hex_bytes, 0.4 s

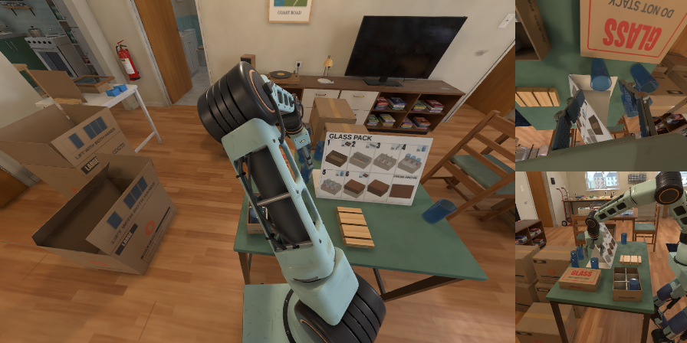R 210 507 577, 40 91 12, -28 0 96, 79. Base. Camera 666, 0 72 70, 100 0 0

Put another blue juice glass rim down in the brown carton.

80881888E7FD77D8016CB800800800
